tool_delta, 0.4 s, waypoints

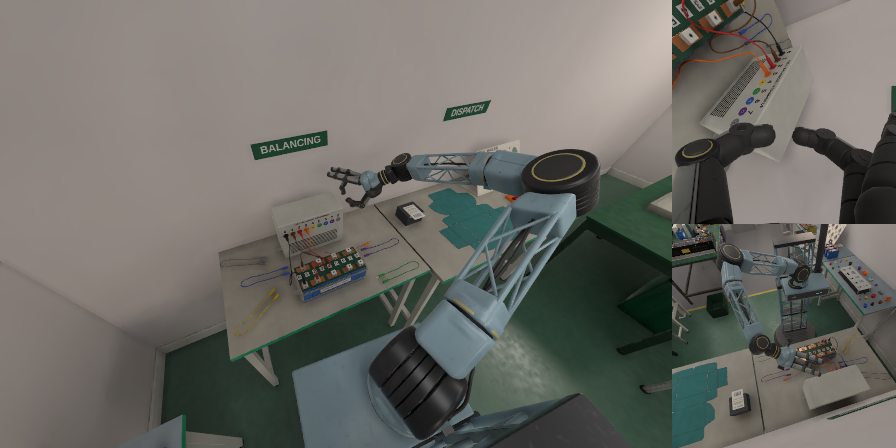R 38 616 789, -82 57 7, -53 -80 28, 19, tips 0 -22 158, 30 125 157, 0 20 160, -30 124 157. Camera 954, 0 71 71, 100 0 0

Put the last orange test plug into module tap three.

R478473437531482530501t500500500i500500500m500501501r500500500
